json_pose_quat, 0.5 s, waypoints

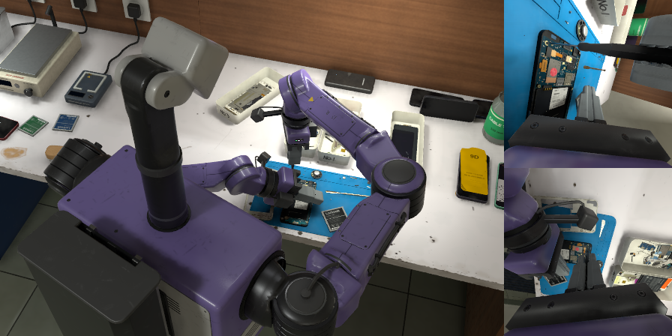R 508 44 97, 0 0 -100, 75 66 0, 7. L 481 -43 34, 57 -67 -47, 23 -41 88, 0. Base. Camera -346 -445 1165, 54 39 -75, 58 -81 0
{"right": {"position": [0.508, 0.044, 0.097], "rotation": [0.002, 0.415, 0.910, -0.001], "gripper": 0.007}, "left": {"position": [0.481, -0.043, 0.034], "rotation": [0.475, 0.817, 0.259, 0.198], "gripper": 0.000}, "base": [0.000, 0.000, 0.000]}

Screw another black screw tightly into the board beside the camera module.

{"right": {"position": [0.508, 0.044, 0.092], "rotation": [-0.001, 0.021, 1.000, -0.002], "gripper": 0.000}, "left": {"position": [0.481, -0.043, 0.033]}}
